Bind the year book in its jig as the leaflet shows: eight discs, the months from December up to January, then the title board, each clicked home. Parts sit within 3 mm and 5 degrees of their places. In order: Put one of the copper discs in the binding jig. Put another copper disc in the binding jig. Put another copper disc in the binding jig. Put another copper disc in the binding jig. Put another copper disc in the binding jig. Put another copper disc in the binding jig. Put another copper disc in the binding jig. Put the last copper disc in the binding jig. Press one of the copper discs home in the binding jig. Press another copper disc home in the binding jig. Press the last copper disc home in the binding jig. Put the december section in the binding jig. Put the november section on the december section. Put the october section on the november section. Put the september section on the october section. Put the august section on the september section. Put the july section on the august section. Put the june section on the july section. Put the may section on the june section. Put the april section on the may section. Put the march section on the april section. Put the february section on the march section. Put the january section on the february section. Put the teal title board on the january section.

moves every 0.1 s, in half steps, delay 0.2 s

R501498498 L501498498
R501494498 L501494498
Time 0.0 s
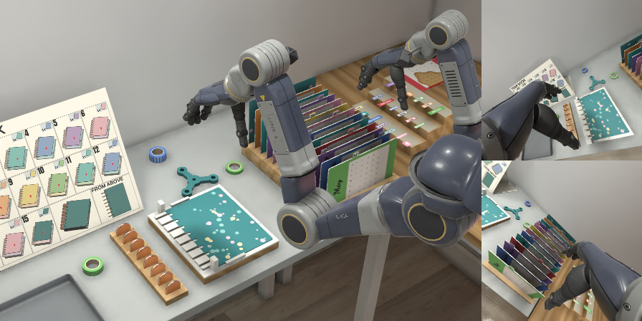C538 R588741623500600500429500570096t515488623i521606624m504606625r487607622l472604602e637758587 L498724564500600500571500430096t515512623i521394624m504394625r487393622l472396602e539739516

R501480498e499482502 L503480497e500482500
R501462498e500464500 L503462497e500464500
R503452497e499454502 L501452498e499454502
R503452497e497456503 L503452497e499456502
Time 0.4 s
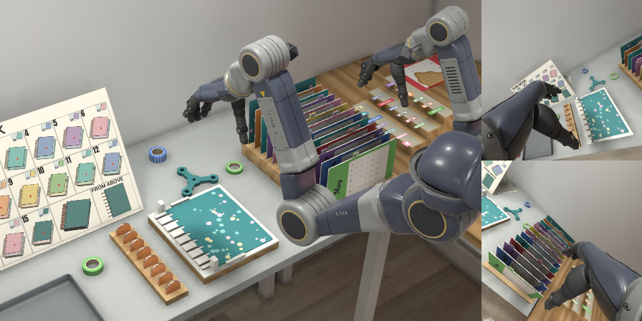C538 R588737623500600500429500570096t515488623i521606624m504606625r487607622l472604602e636753587 L498720564500600500571500430096t515512623i521394624m504394625r487393622l472396602e539735516

R501458498e500460500 L501458498e500460500
R501472498e506468492 L501472498e504470495
L501488498
R501498498
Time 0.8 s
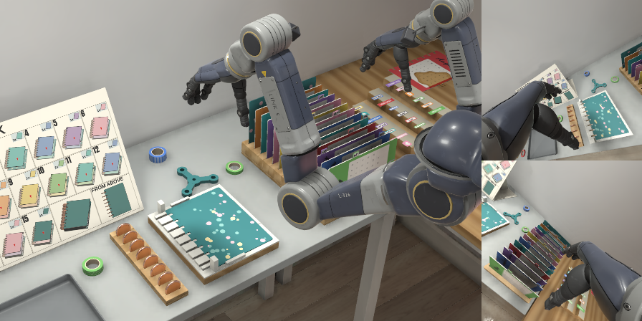C538 R588728623500600500429500570096t515488623i521606624m504606625r487607622l472604602e637744587 L498711564500600500571500430096t515512623i521394624m504394625r487393622l472396602e539726516

L501500498
hold
hold
B500501499
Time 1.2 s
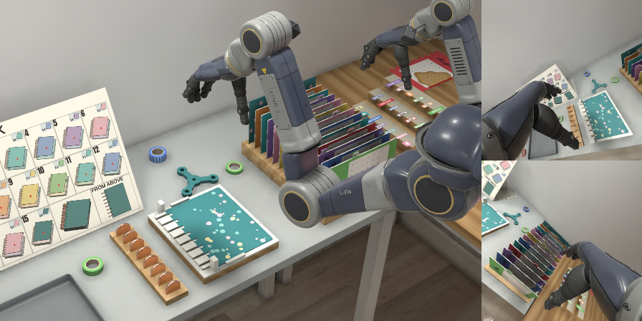C538 R588728623500600500429500570096t515488623i521606624m504606625r487607622l472604602e637744587 L498711564500600500571500430096t515512623i521394624m504394625r487393622l472396602e539726516

B503508495
B508521489
B513534481
B518544476
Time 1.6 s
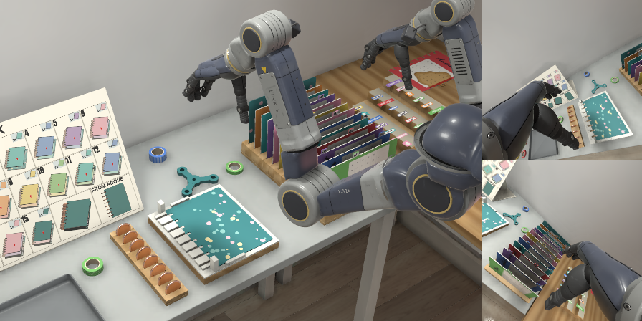C538 R588728623499600500430500572096t515488623i521606624m504606625r487607622l472604602e634744585 L497710565499600500570500429096t515512623i521394624m504394625r487393622l472396602e535726516

B521551473
B521553471
B520550471
B518544475
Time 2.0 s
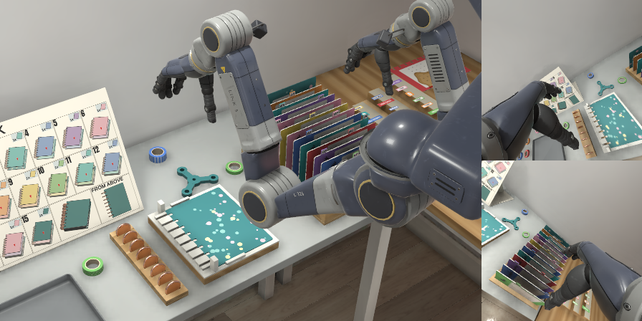C538 R574728617500600500436500577096t515488623i521606624m504606625r487607622l472604602e620744576 L478711566501600500564500423096t515512623i521394624m504394625r487393622l472396602e515726515

B514535480
B509523487
B503510494
hold
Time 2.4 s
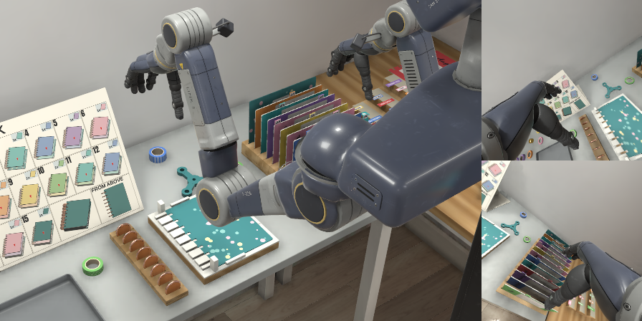C538 R566728613500600500441500581096t515488623i521606624m504606625r487607622l472604602e609744570 L467711570501600500559500419096t515512623i521394624m504394625r487393622l472396602e501726516

hold
hold
hold
hold
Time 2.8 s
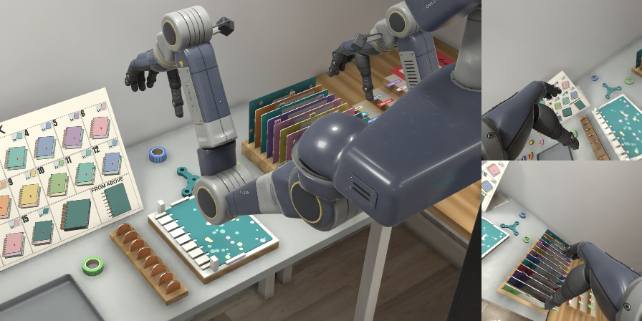C538 R568728613500600500441500581096t515488623i521606624m504606625r487607622l472604602e609744569 L469710570500600500559500419096t515512623i521394624m504394625r487393622l472396602e501726516

hold
hold
hold
hold
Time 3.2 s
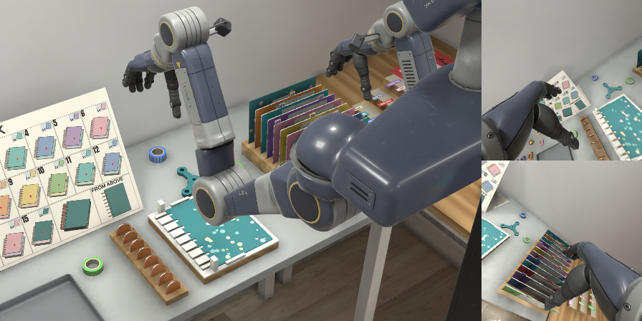C538 R567728613500600500441500581096t515488623i521606624m504606625r487607622l472604602e609744569 L467711570500600500559500419096t515512623i521394624m504394625r487393622l472396602e501726516

hold
Lr500501500
Li501500500m501500500r500518501l500505503
Li502500500r501547490l503533506
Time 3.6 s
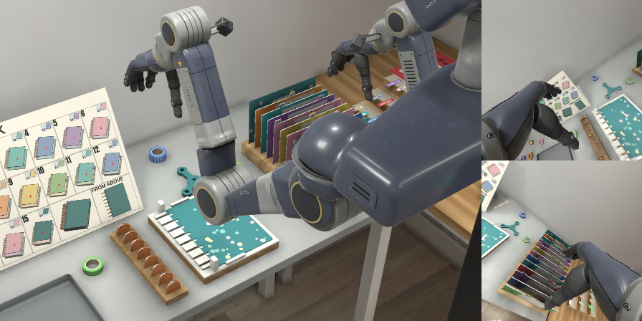C538 R567728613500600500441500581096t515488623i521606624m504606625r487607622l472604602e609744569 L468711570500600500559500419096t515512623i521394624m504394625r487393622l472396602e501726516

Li502500500m502500500r502562461l507560489
Lr502543450l507557460
Lr501517458l502528455
Ll501505473
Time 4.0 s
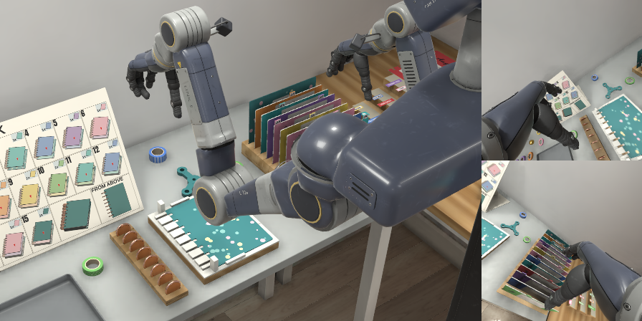C538 R567728613500600500441500581096t515488623i521606624m504606625r487607622l472604602e609744569 L468711570500600500559500419096t515512623i523394624m506394625r489458586l478457591e501726516

Lr501501494l501499492
L500504497t500497501i500506501m500503500r501500498l501500495
L488536498t500489501i500515501m500512500
L474574500t500489501i501514501m500512500r500500499
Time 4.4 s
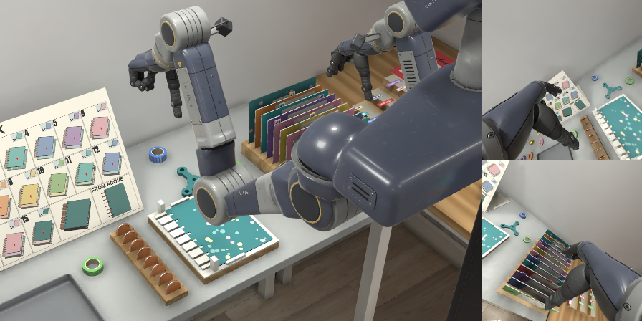C538 R567728613500600500441500581096t515488623i521606624m504606625r487607622l472604602e609744569 L468711570500600500559500419096t515512623i523396625m506394625r490460567l479462562e501726516

L467594499t500487500i501511500m500512500
L467596499t500489500i500511500m500512500
L467596499t500488500i500511500m500512500
L467594499t500487500i500511500m500512500
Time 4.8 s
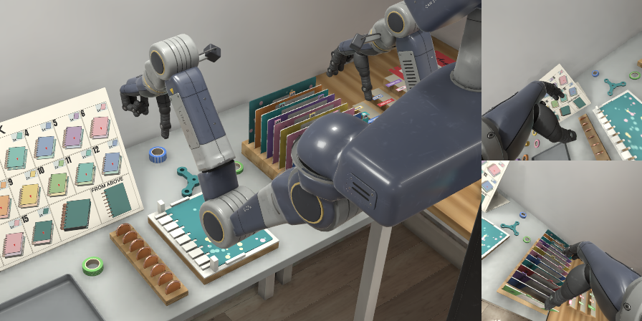C538 R567728613500600500441500581096t515488623i521606624m504606625r487607622l472604602e609744569 L461730570500600500559499419069t515496624i524414626m506410625r490460566l479461560e505736507

L467594499t500489500i500512500m500512500
L467594499t500490500i500512500m500512500
L467594499502502501500t500491500i500513500m500512500
L469594500t500490500i500506500m500512500
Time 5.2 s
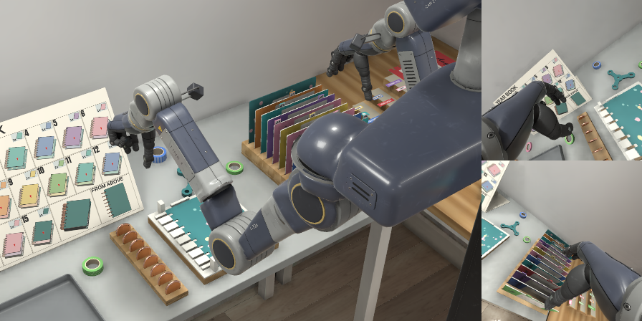C538 R567728613500600500441500581096t515488623i521606624m504606625r487607622l472604602e609744569 L453752571501600500559499419039t515482624i524429626m506426625r490460566l479461560e509743500

L469594500t500490500i500507500m500505500
L469594500t500490500m500506500
L475586503t501492498i499507498m500505498r500500499
L482574506t500499500i500501500m500503500r499500500
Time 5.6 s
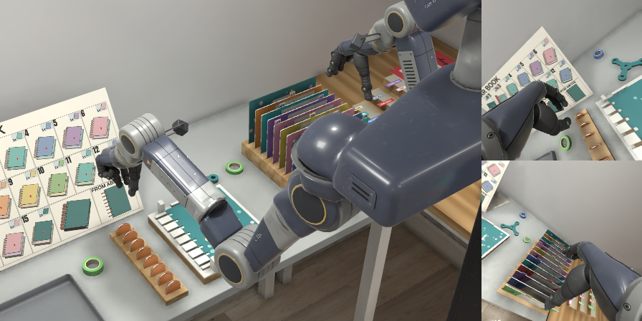C538 R567728613500600500441500581096t515488623i521606624m504606625r487607622l472604602e609744569 L446774571501600500558499418018t515470625i524439626m506436626r490460566l479461560e511746496

L487566510t500493498i499503499m500503499
L491558511t501483494i499508497m500507497r500500498l500499498
L496534507t500499500i500500499m500501500r501500500l500499500
Lt499506502i501496501m500497501r500500501l500500501
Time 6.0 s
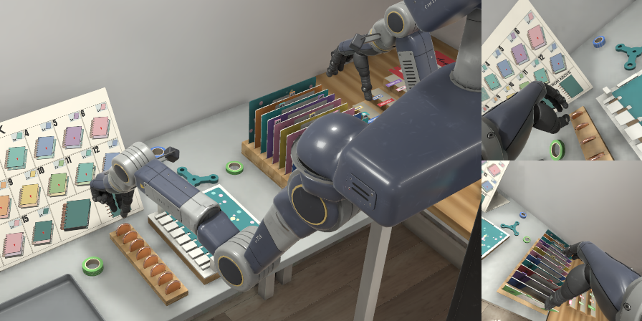C538 R567728613500600500441500581096t515488623i521606624m504606625r487607622l472604602e609744569 L442789573501600500558500418002t516460622i523444624m506443624r490460565l479461559e510745496

L501498498m500495502
L503498497
hold
hold
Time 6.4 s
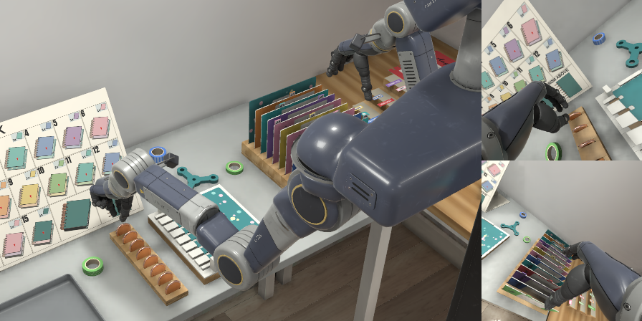C538 R567728613500600500441500581096t515488623i521606624m504606625r487607622l472604602e609744569 L442791574500600500558500418011t515466624i524440625m506440625r490460566l478461560e510745496

hold
L503496497
hold
hold
hold
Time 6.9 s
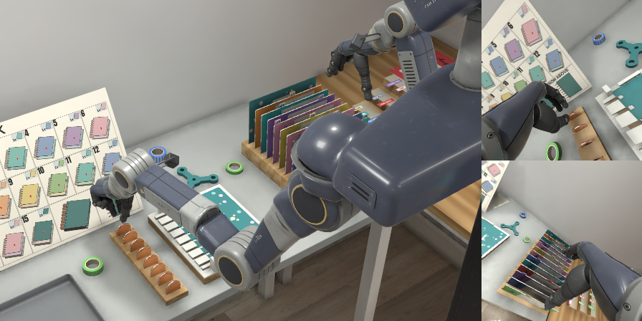C538 R567728613500600500441500581096t515488623i521606624m504606625r487607622l472604602e609744569 L442791573500600500558500418011t515466624i524440625m506440625r490460566l478461560e511746496

L500514497
L500528497
L503530497
L503526497
L503524497
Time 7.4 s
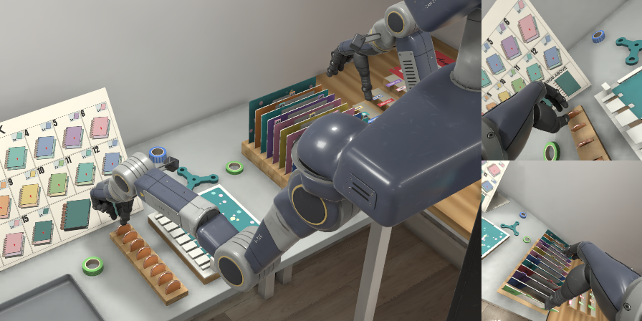C538 R567728613500600500441500581096t515488623i521606624m504606625r487607622l472604602e609744569 L442795573500600500558500418011t515466624i524440625m506440625r490460566l478461560e511746496

L503518497
L501510498
L501502498
hold
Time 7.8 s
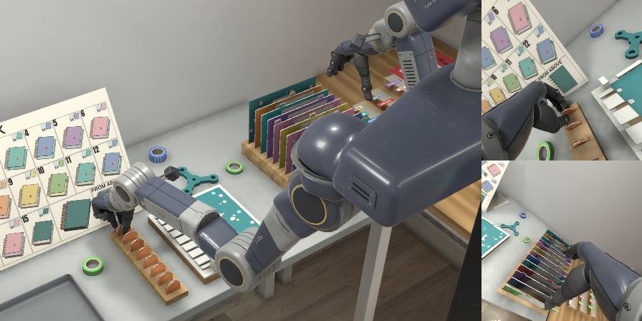C538 R567728613500600500441500581096t515488623i521606624m504606625r487607622l472604602e609744569 L442800573500600500558500418011t515466624i524440625m506440625r490460566l478461560e511746496

hold
Lt500496500i500504500m500504500
hold
Lt500496500i500504500m500505500
Lt500496500i500505500m500505500
Lt500496500m500505500
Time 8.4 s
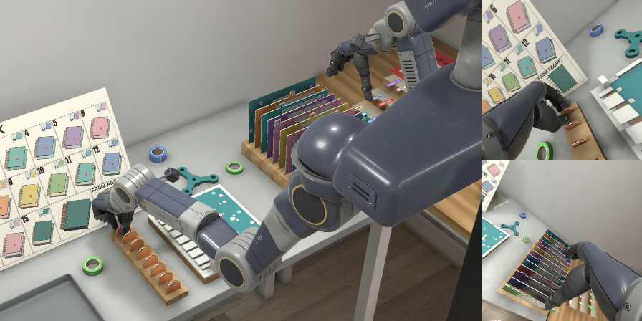C538 R567728613500600500441500581096t515488623i521606624m504606625r487607622l472604602e609744569 L442800573500600500558500418005t515463624i524444625m506443625r490460566l478461560e511746496

Lt500499500i500501500m500501500
Lt501493497i499502498m500502498r500500499l501500499
Lt502486494i498505497m500505496r500500497l501500497
Lt502483493i498508497m499507496
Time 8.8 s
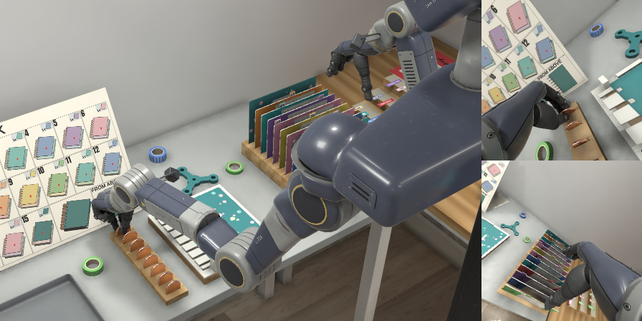C538 R567728613500600500441500581096t515488623i521606624m504606625r487607622l472604602e609744569 L442800573500600500558500419003t515463625i524445626m506445626r490460566l478461560e511746496

Lr500500497l501500497
Lr500500497l501500497
L501496498
L501488498r500500497l500500498
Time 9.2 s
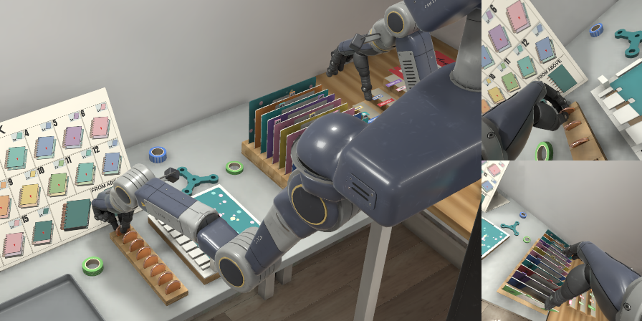C538 R567728613500600500441500581096t515488623i521606624m504606625r487607622l472604602e609744569 L442800573500600500558500418000t515461623i524446625m506445625r490460563l479461557e511746496

L501476498r500499497l500500498
L504462498
L508450496r500499498l500499498
L525454485
